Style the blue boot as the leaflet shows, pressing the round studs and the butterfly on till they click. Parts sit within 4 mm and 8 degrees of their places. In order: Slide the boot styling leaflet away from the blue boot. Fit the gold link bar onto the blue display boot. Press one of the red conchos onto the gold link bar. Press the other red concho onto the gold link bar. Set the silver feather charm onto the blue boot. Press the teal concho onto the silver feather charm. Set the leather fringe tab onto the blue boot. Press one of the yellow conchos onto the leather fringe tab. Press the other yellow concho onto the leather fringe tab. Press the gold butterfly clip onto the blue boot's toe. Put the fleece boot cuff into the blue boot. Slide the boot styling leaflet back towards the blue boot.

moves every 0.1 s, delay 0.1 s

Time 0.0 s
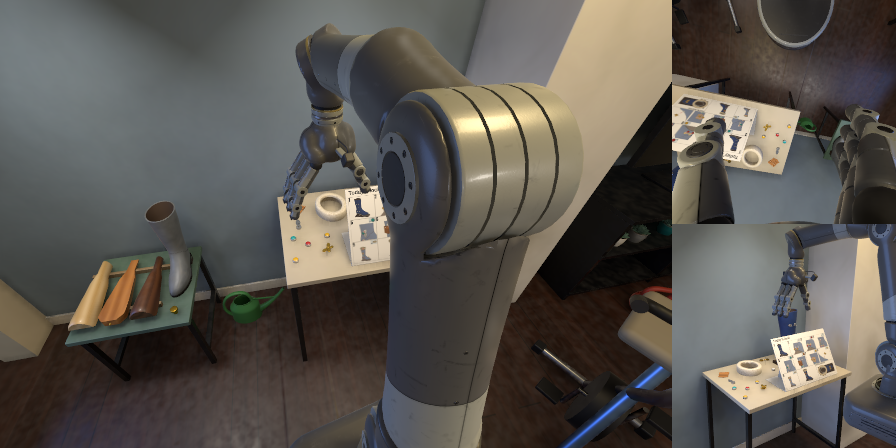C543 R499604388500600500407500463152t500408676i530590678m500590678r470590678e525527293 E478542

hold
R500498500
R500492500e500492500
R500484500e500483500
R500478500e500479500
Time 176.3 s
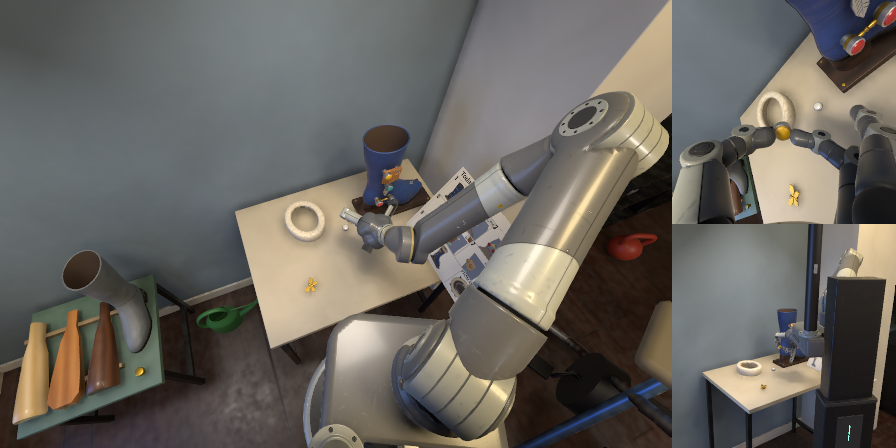C559 R519704376454560565571569486017t500478658i530595676m500518660r470605672e597575330 E505559

R547486509515506508500
R546481508514506508500e542517459
R545478507514506508500e534513460
R542476509514506508500
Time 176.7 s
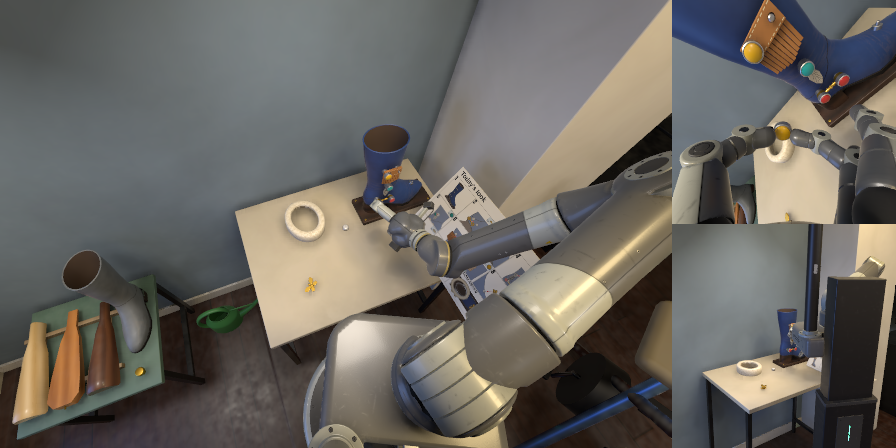C559 R540695381455539580561579497017t500478658i530595676m500518660r470605672e619584313 E505559

R538475511515506508500
R531477513515506508500
R522481515515506508500
R512488516513505507500
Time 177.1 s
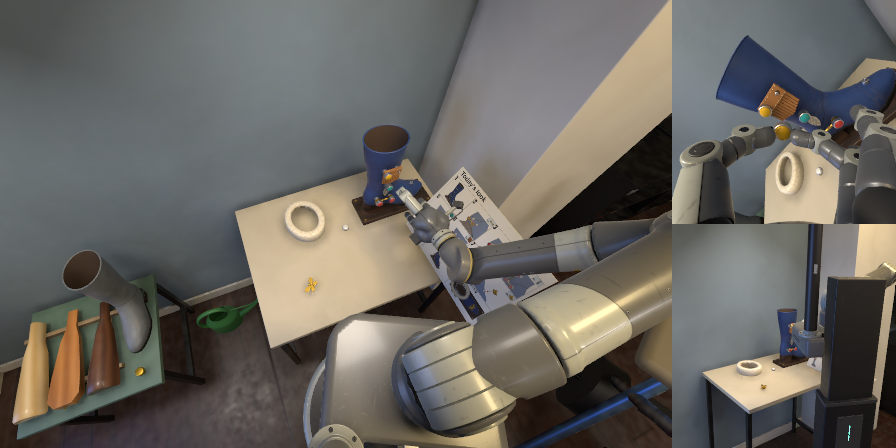C559 R556683387459514590552585510017t500478658i530595676m500518660r470605672e631590297 E505559

R504495514510504505500
R499499508506503503500
hold
hold
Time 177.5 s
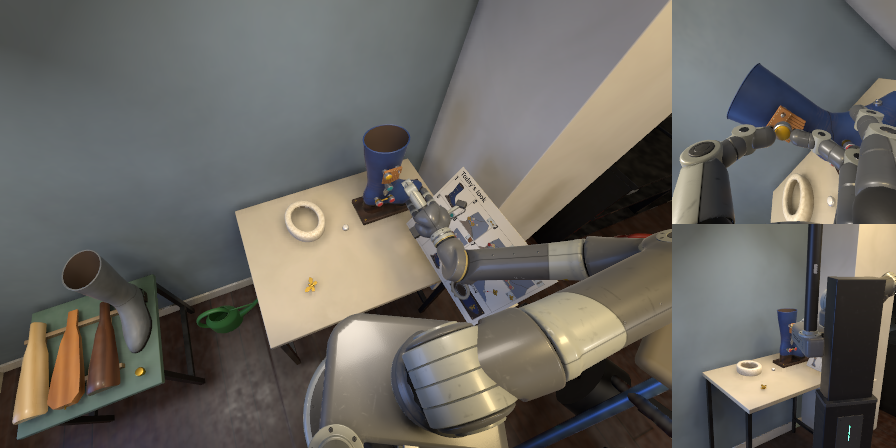C559 R558681392464500593547587518017t500478658i530595676m500518660r470605672e635602294 E505559

R500501500
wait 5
R499500500
hold
hold
hold
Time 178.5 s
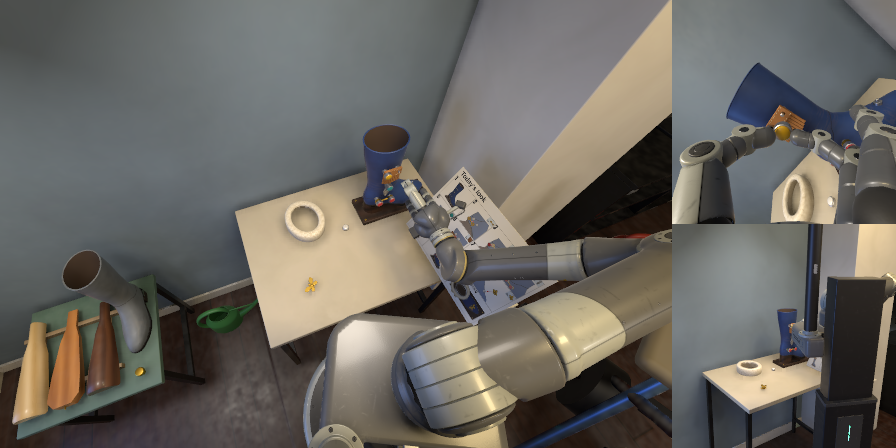C559 R558681392464500593547587518017t500478658i530595676m500518660r470605672e635603294 E505559

R498500504
R497500508501500500500e498501507
R495500512501499501500e496502511
R494499514501499501500
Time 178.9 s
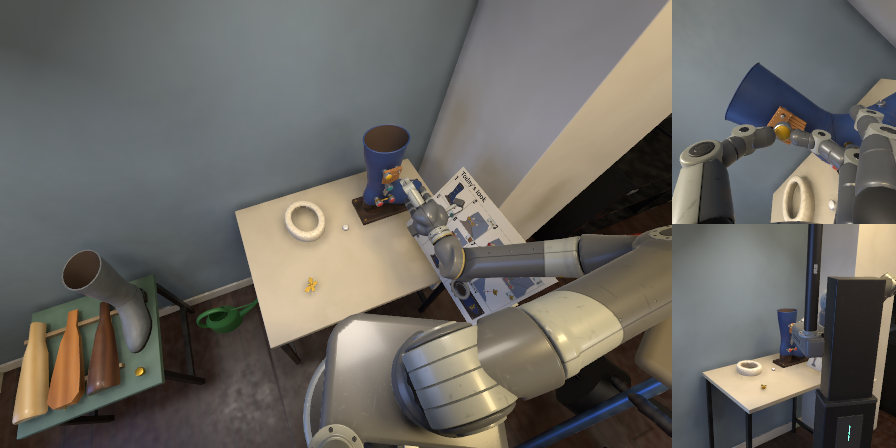C559 R557681394463500593546587519017t500478658i530595676m500518660r470605672e634604296 E505559

R494499514
R495500513501500500500
R496500510
R498500507
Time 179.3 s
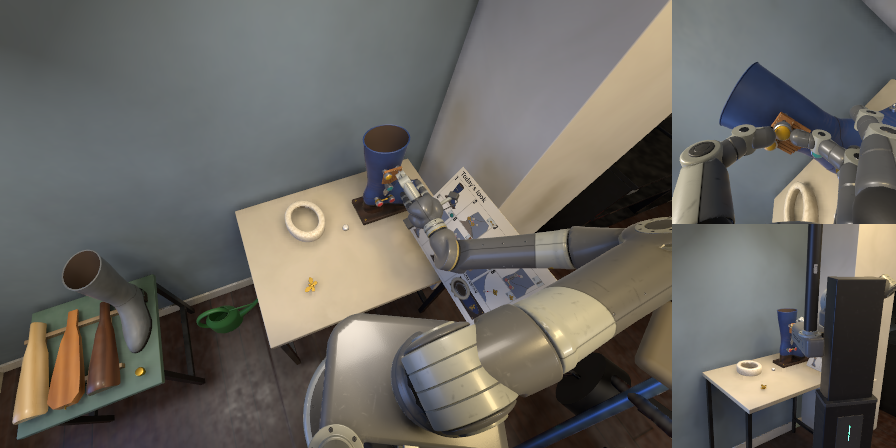C559 R554681400463498593546587520017t500478658i530595676m500518660r470605672e633606300 E505559

R498500504
R498499504
R499499504
R499500503
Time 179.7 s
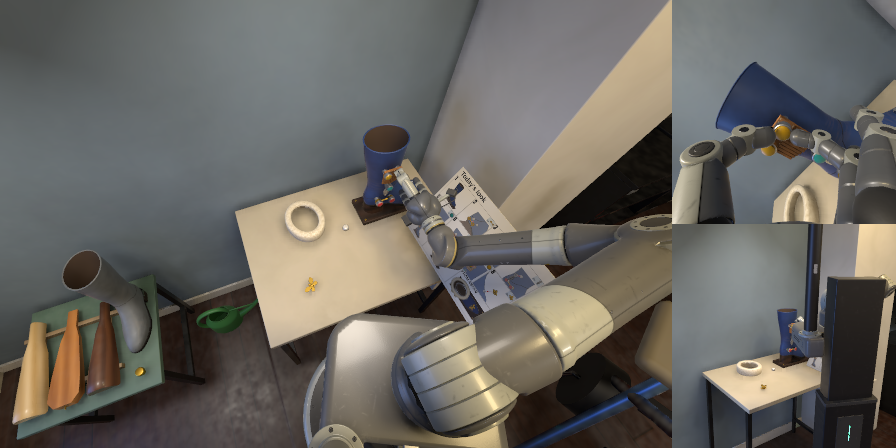C559 R553681403463498593546587520017t500478658i530595676m500518660r470605672e632606302 E505559

R499500502
R499500502
hold
hold
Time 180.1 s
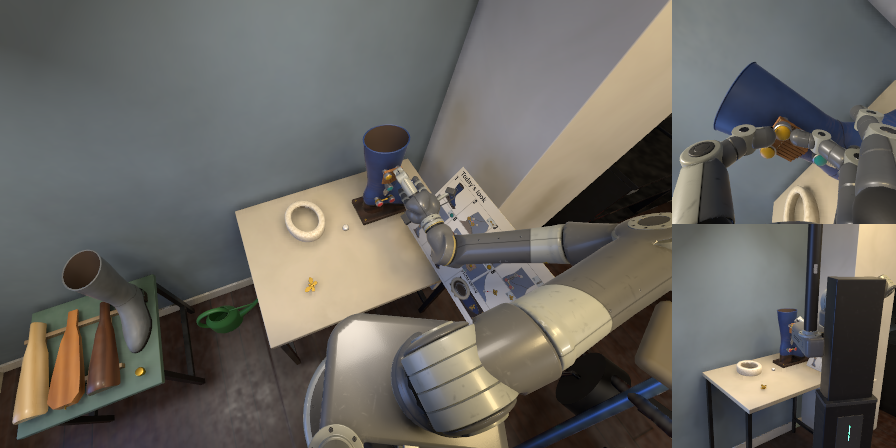C559 R553681404463498593546587520017t500478658i530595676m500518660r470605672e631607303 E505559

hold
R499500502
R498500505
R497500506
R497500508
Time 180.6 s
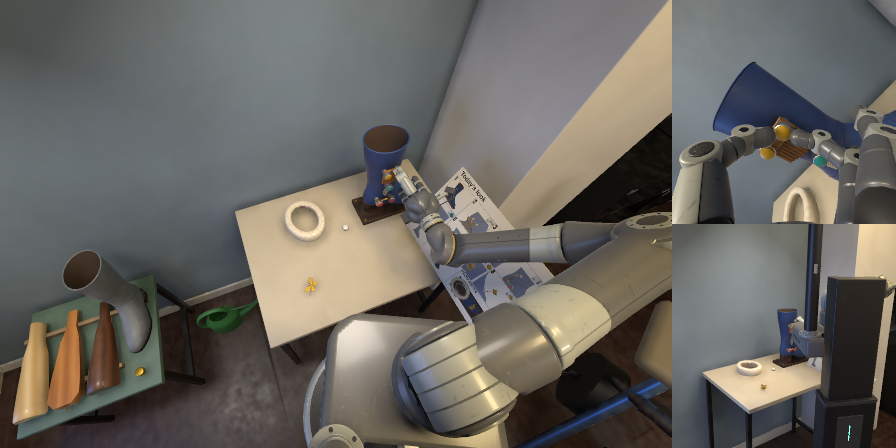C559 R553681404463498593546587520017t500477658i530595676m500518659r470605672e631607304 E505559

R495499510t500510495m500486494r500501499
R495499512
R495500511m500485494r500499500
Rr500497501
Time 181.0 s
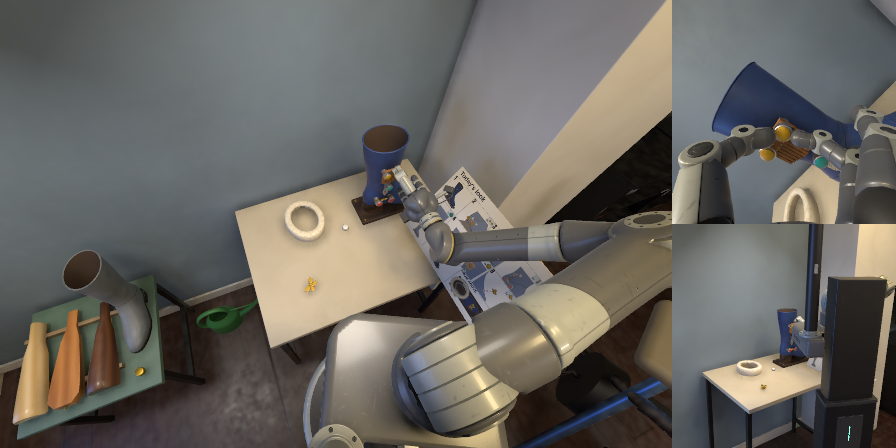C559 R552681406463498593546587520018t500477657i530595676m500518658r470604672e631608305 E505559

Rr500496502
Rr500495502
R496500507r500495503
R498500504
R499500500r500496502
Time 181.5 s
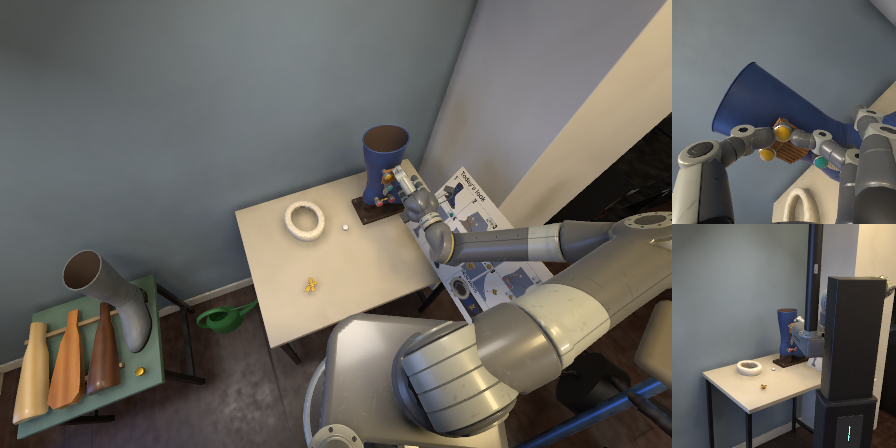C559 R552681405463498593546587520018t500477657i530595676m500518658r470599675e631607304 E505559

R500500497r500499500
R501500497
Rr500499500
hold
hold
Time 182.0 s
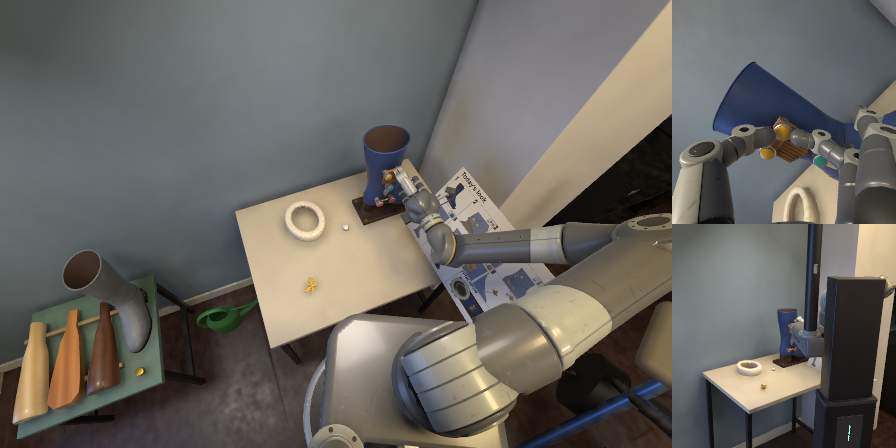C559 R553681404463498593546587520017t500478658i530595676m500518660r470596676e632607302 E505559

Rt500505497m500492496
Rt500500499m500499500r500501500
Rt500498500m500502500
Rt500497500m500503500
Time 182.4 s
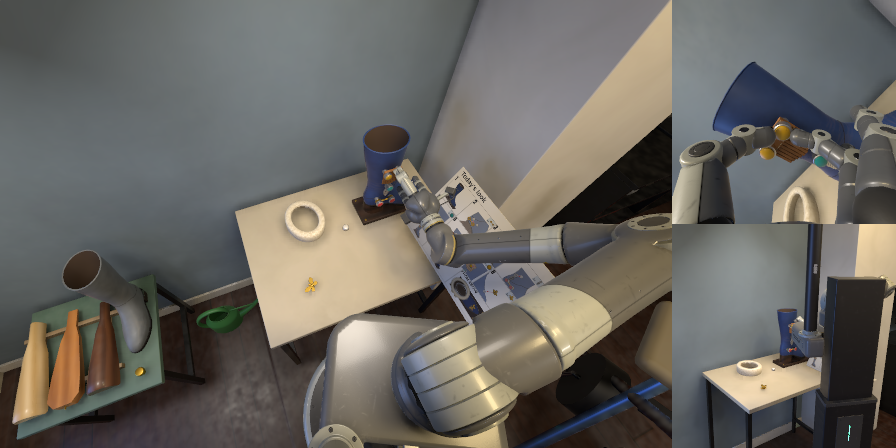C559 R553681404463498593546587520017t500478658i530595676m500518660r470596676e632607302 E505559

Rt500495500i500502499m500505500r500502499
Ri500515492m500506500r500515492
Rt500498500i500520489r500520488
Ri500520488r500519487
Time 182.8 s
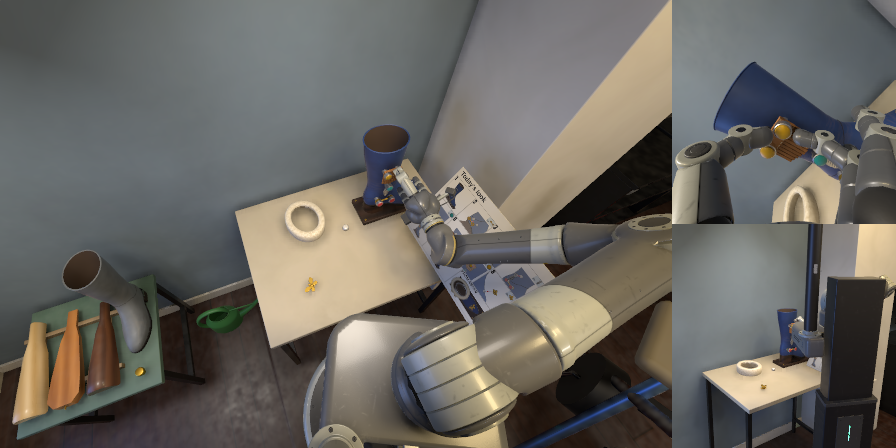C559 R553681403463498593546587520026t500474658i530599674m500522660r470601674e632607302 E505559

Ri500515489r500513489
Ri500509492r500509493
Ri500505496r500506495
Ri500503497
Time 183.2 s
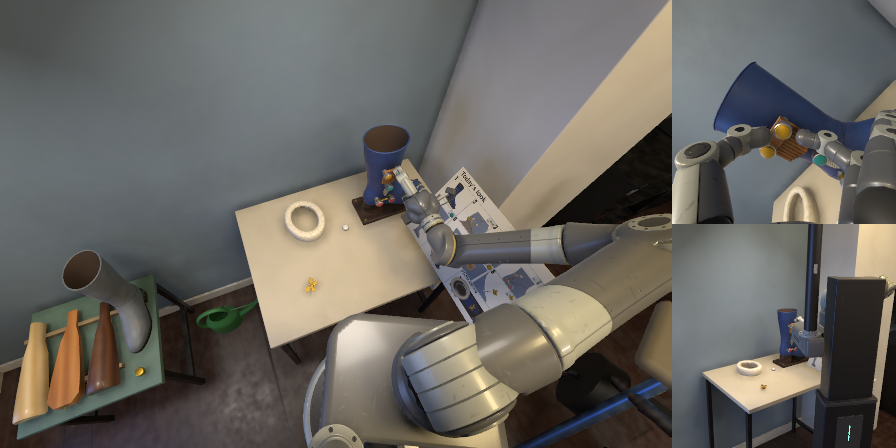C559 R553681403463498593546587520029t500473658i530620662m500525660r470621660e632607302 E505559

hold
Ri500505496
Ri500505496
R500499498
R502499494i500503497e500495499
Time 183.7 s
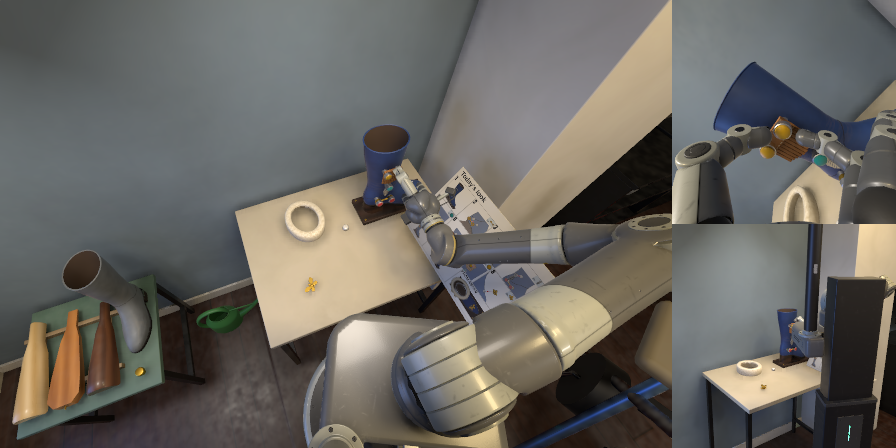C559 R553681404463498593546587520029t500473658i530621660m500525660r470624657e632607302 E505559

R504500490499498499500i500502498e500490497
R504501486498496497500
R502503484497493494500t500492500m500508500
R498505485495489491500t500490501m500510501
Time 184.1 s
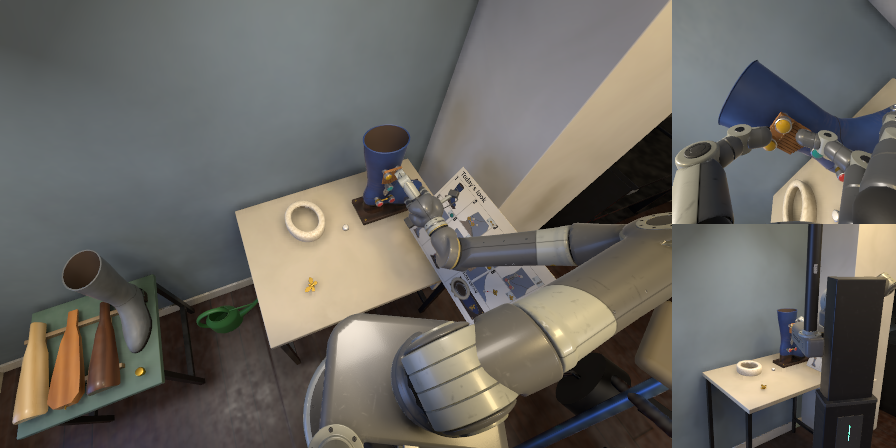C559 R554681399460500592547586520029t500473658i530624657m500525660r470624657e632603301 E505559

R493507485494487489500
R489510483494487488500
R485514481494487488500m500502500
R482516480494487488500
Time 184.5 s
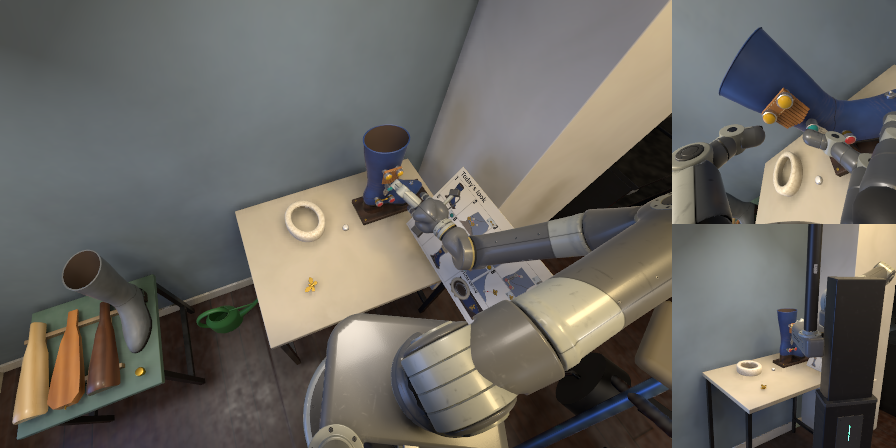C559 R551684392446515583556579523047t500464659i530624657m500534661r470624657e627589303 E505559

R479517479495487488500
R476518479495487488500e478482521
R475519479494487488500e475482523
R475518480494486488500e474484522
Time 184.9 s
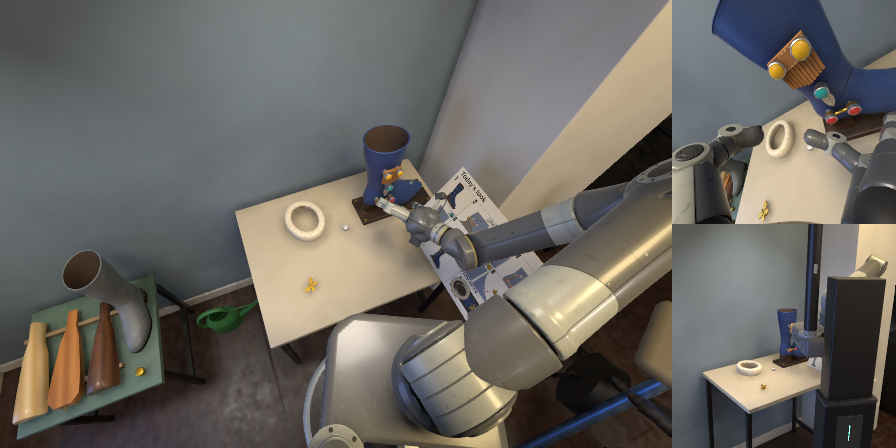C559 R542693382435531569565570529049t500463659i530624657m500535661r470624657e619580311 E505559

R475517481495486488500e474485521
R475516483495487488500e472486522
R475514485495487489500e470486521
R475513486495486488500
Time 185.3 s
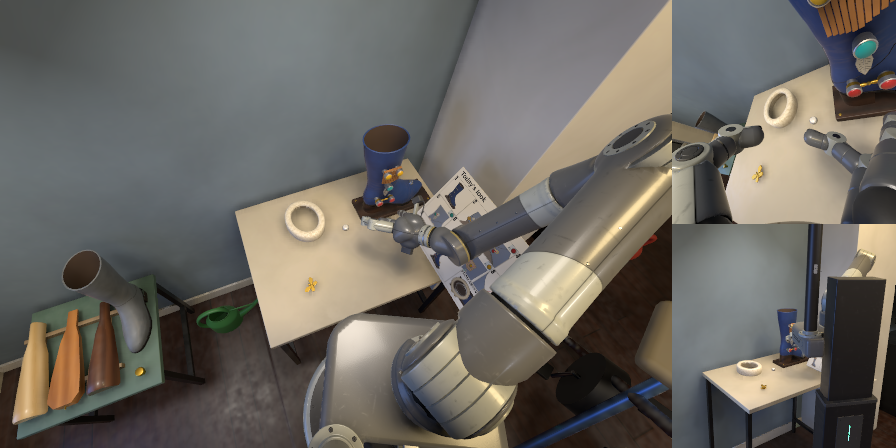C559 R531701373430548553570561538049t500463659i530624657m500535661r470624657e608574320 E505559

R476513487496486488500
R477512489496486488500
R477512490496486488500
R478511491497487488500
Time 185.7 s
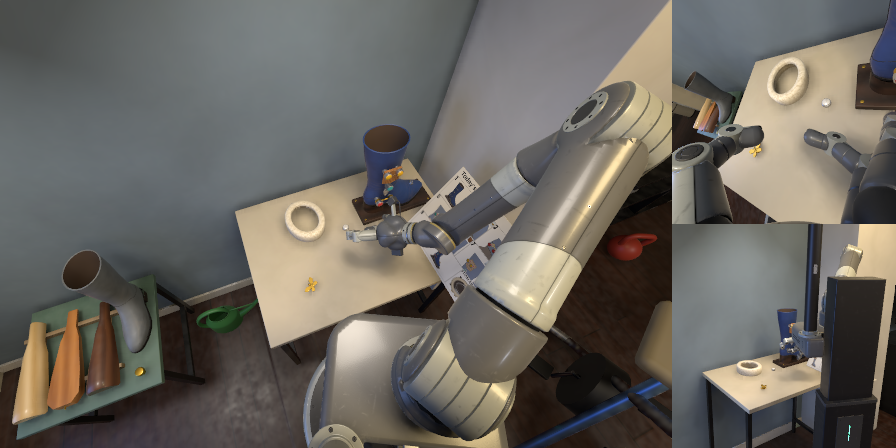C559 R519708366431565532570549551049t500463659i530624657m500535661r470624657e590568330 E505559

R478512491497487488500
R479512491497486488500
R479513491498486489500
R480514490498486489500
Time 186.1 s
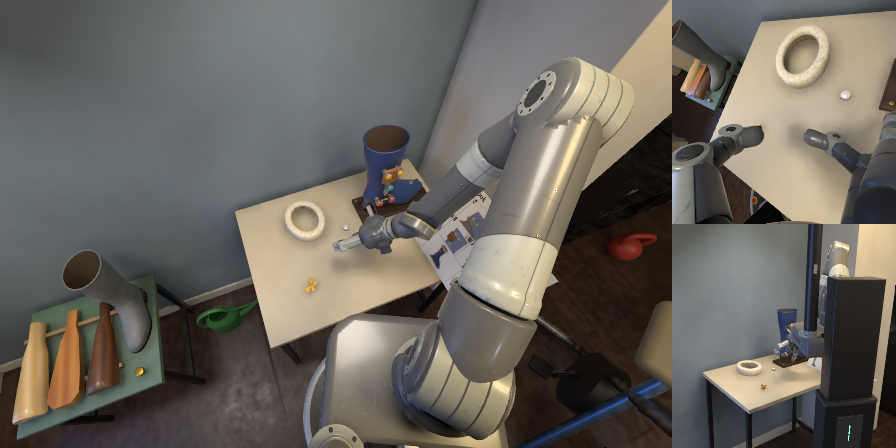C559 R510714361439577516566539564049t500463659i530624657m500535661r470624657e575565336 E505559

R480514489498486488500
R479513488499487487500
R478513486500487487500
R478514483501487487500
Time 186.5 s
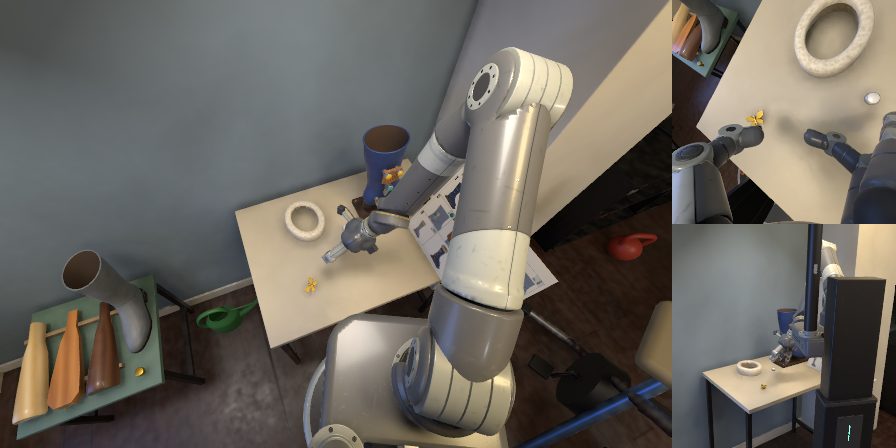C559 R502719357450586504558531575049t500463659i530624657m500535661r470624657e561565340 E505559

R478514481501487487500
R477513479501487487500
R476512478502488486500e453503500
R478513478503489486500e469509503
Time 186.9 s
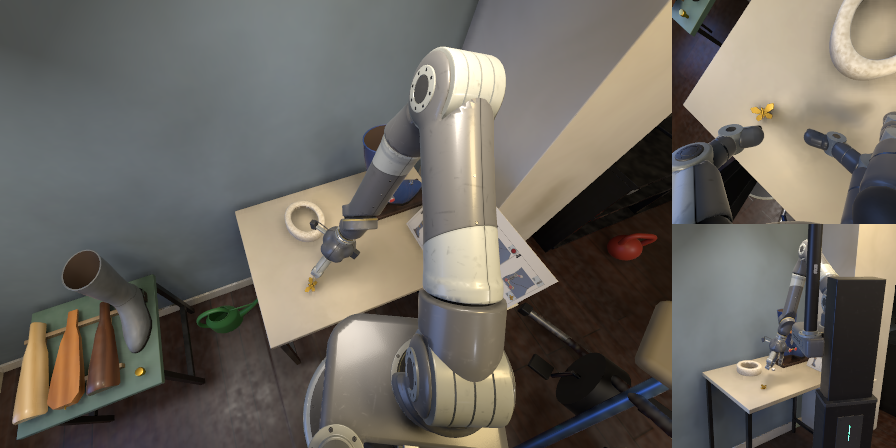C559 R493726348467594497547519586049t500463659i530624657m500535661r470624657e541565342 E505559

R482514481503489486500e472514504
R485515486503490486500e462513500
R488514488503491487500e460511497
R493511492503493489500e468510496
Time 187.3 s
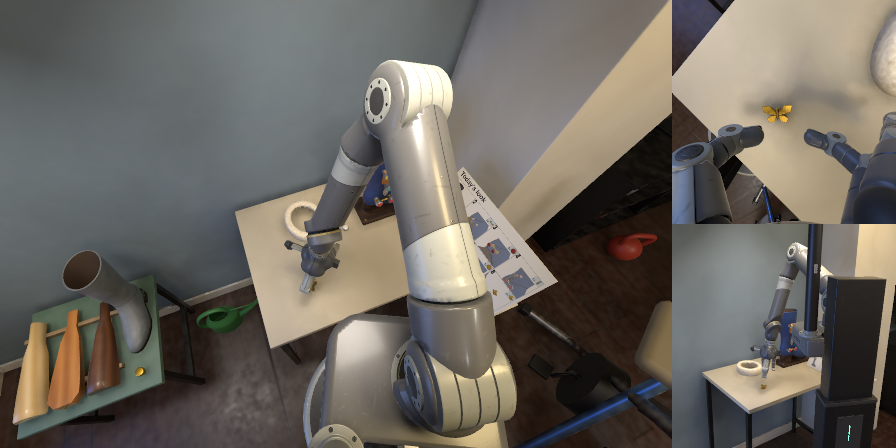C559 R485733340488599497534507594049t500463659i530624657m500535661r470624657e526571342 E505559

R498507497502496492500
hold
hold
R500500500
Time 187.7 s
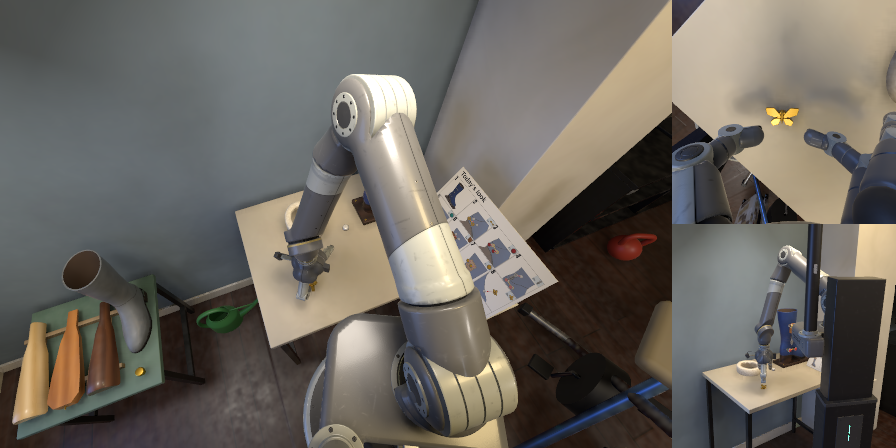C559 R483736338500600500528500596049t500463659i530624657m500535661r470624657e517574341 E505559

hold
hold
R501505499500499500500
R502511498
R502516498
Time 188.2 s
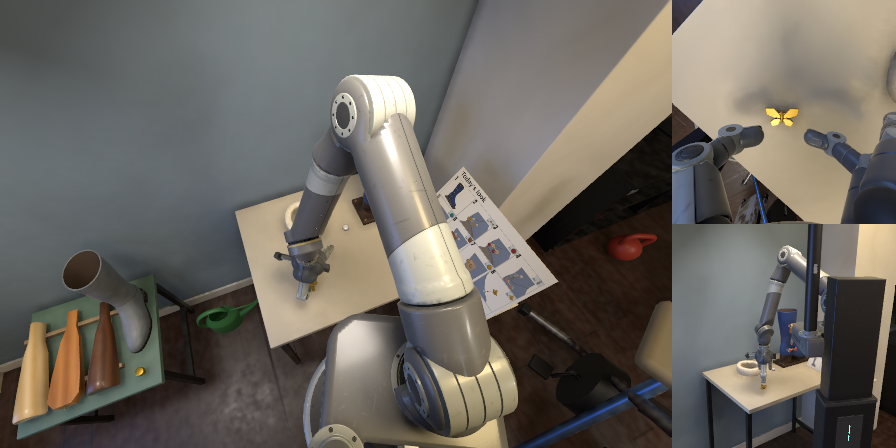C559 R483737338500600500527500596049t500463659i530624657m500535661r470624657e516574342 E505559

R501518499
R501516499
R500512500
R500509500
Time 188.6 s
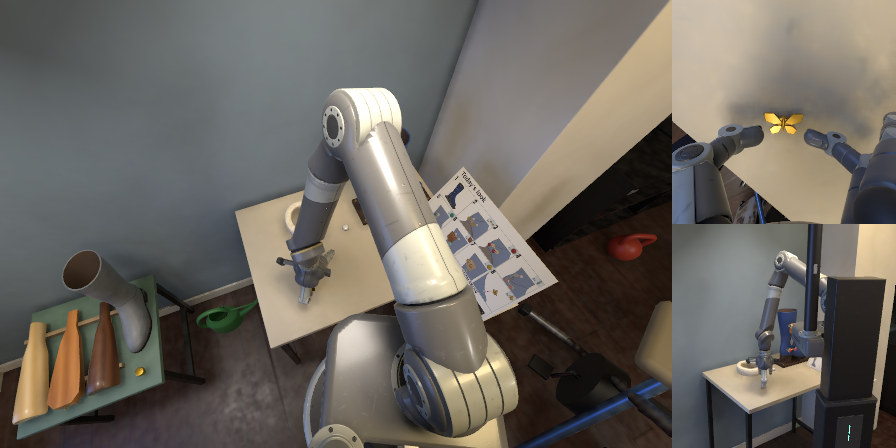C559 R484744337500600499527500596049t500463659i530624657m500535661r470624657e513580343 E505559

R500506500
R500503500
hold
hold
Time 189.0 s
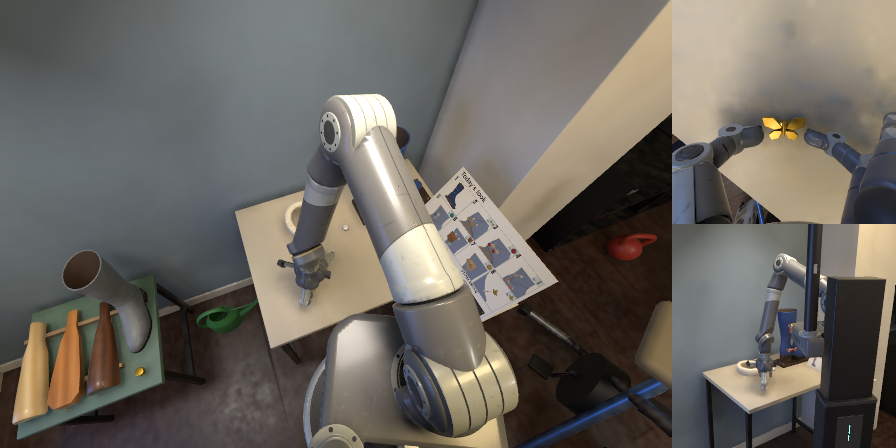C559 R484747337500600500527500596049t500463659i530624657m500535661r470624657e512583344 E505559

hold
R500500500500499500500t500505499m500495499
hold
Rt500504499
Rt500504499m500495499
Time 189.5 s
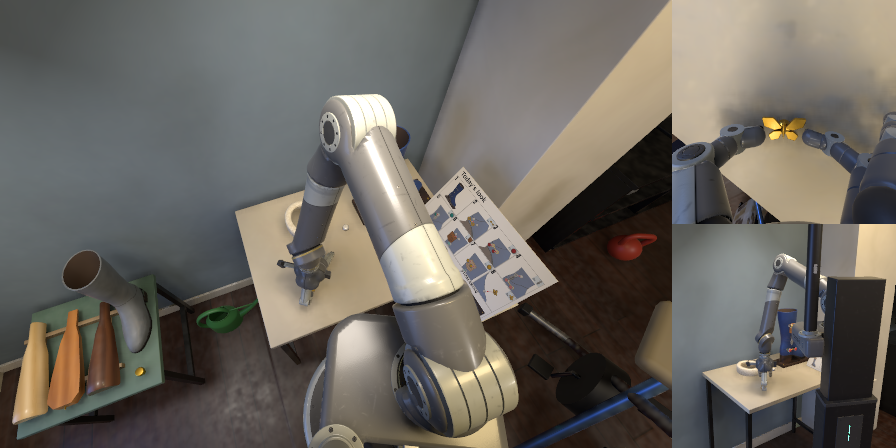C559 R484747337500600500526500596043t500466659i530624657m500532660r470624657e511583344 E505559

Rt500506500m500495500
Rm500495500
Rt500504500m500495500
Rt500503500m500495500
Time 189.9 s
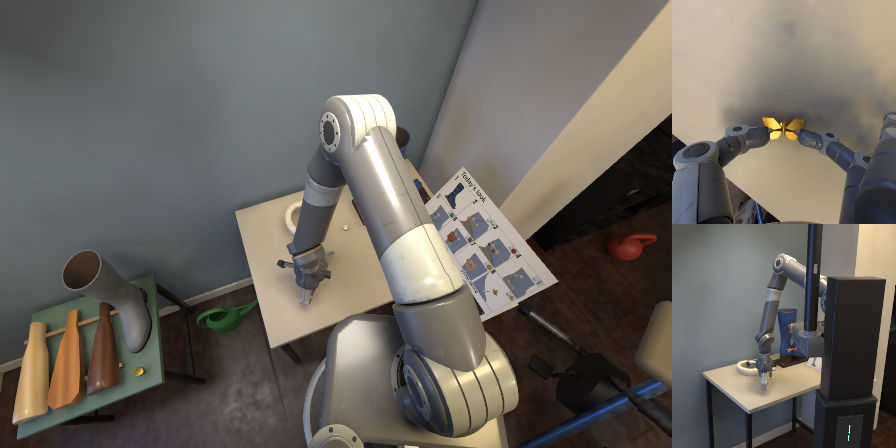C559 R484747337500600500526500596032t500471658i530624657m500527660r470624657e511583344 E505559

Rt500499499m500498499
Rt500502498i500495504m500493497r500495504
Rt500505496i500493506m500489494r500493506
Rt500507497i500492506m500489495r500492506
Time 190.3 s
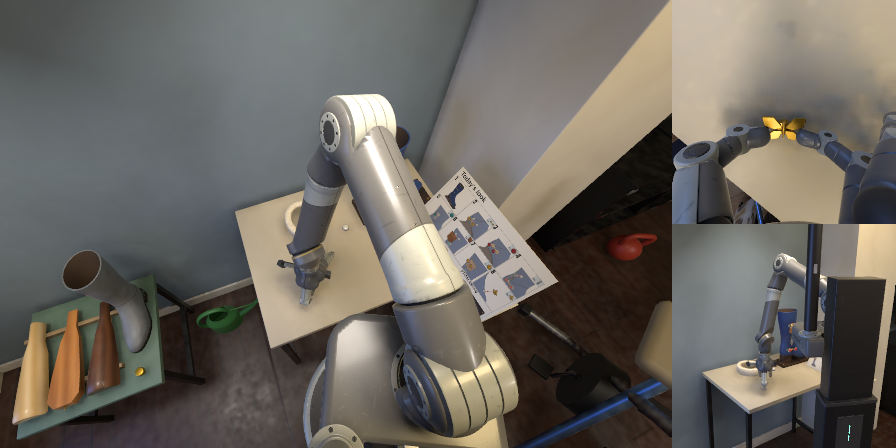C559 R484747337500600500526500596031t500471658i530623658m500525660r470623658e511583344 E505559

Rt500508497i500492506m500488495r500492506
Ri500492506r500492506
Ri500492505r500492505
Rt500508496i500492505r500492505
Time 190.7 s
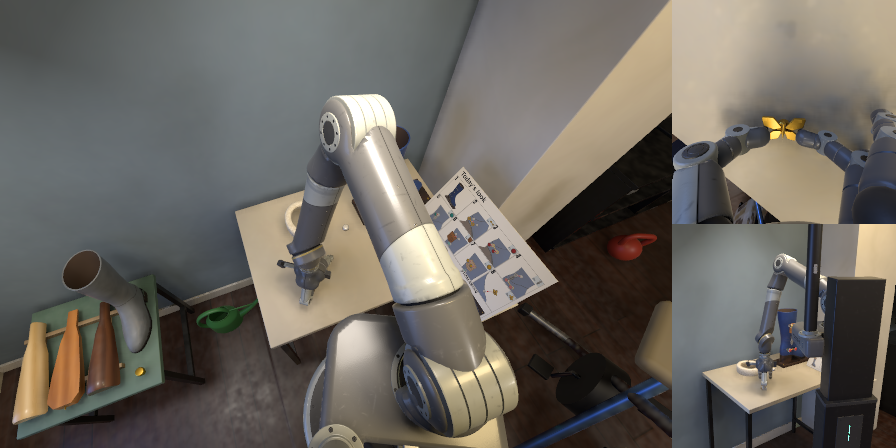C559 R484747337500600500526500596031t500471658i530613666m500525660r470613666e511583344 E505559

Ri500492505r500492505
R500498500i500492505r500492505
R500494500i500492505r500492505
R501488500500499501500i500493504r500493503
